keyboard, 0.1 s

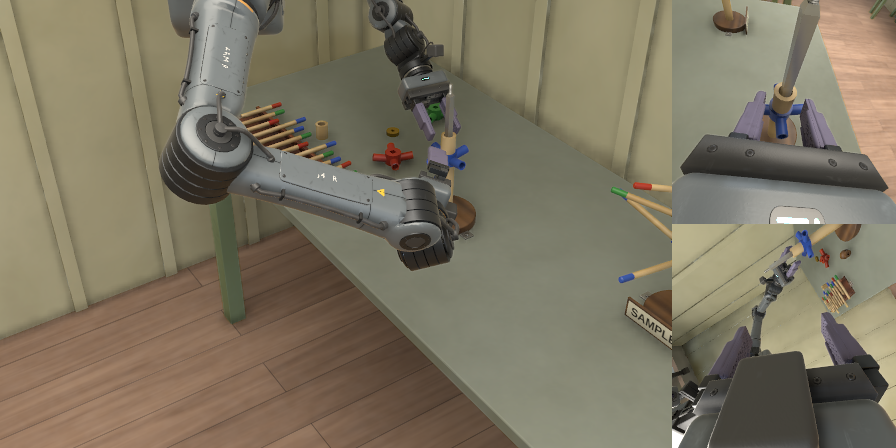R 117 825 1222, 9 18 98, -33 93 -14, 94. L 184 953 1601, 32 50 -81, -93 0 -37, 46. Base. Camera 1156, -2 59 80, 100 3 0

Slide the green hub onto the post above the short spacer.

L> a3 r1 w22 q2
